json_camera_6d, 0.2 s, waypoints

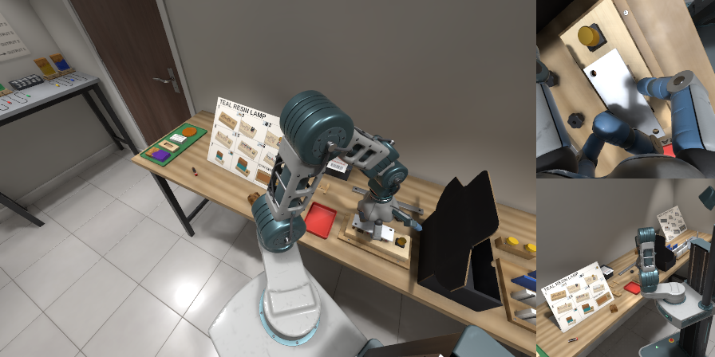R 356 161 702, 22 70 68, -94 -3 33, 82, tips 0 -124 138, 33 0 157, 0 -23 98, -33 0 157. Base. Camera 699, 0 -67 -74
{"arm": {"position": [0.356, 0.161, 0.702], "rotation": [-0.254, 0.717, -0.649, -0.942, -0.031, 0.335], "gripper": 0.082, "thumb": [0.000, -0.124, 0.138], "index": [0.033, 0.000, 0.157], "middle": [0.000, -0.023, 0.098], "ring": [-0.033, 0.000, 0.157]}, "base": [0.000, 0.000, 0.000]}

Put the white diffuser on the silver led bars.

{"arm": {"position": [0.356, 0.165, 0.706], "rotation": [-0.255, 0.717, -0.649, -0.942, -0.030, 0.336], "gripper": 0.082, "thumb": [0.000, -0.124, 0.138], "index": [0.019, 0.000, 0.152], "middle": [0.000, -0.023, 0.099], "ring": [-0.019, 0.000, 0.152]}, "base": [0.000, 0.000, 0.000]}
